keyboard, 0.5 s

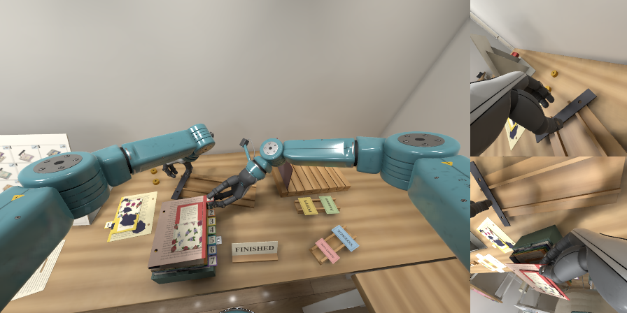R -69 422 269, -90 -3 -44, 1 99 -10, 0, tips 15 40 124, 21 52 125, 4 53 124. L -205 485 411, -3 100 0, 98 3 -17, 35, tips 15 -22 125, 22 -72 125, 4 -72 126. Base. Head -7 44. Camera 550, 0 69 72, 100 0 0

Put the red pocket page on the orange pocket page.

R> a1 f3 s1
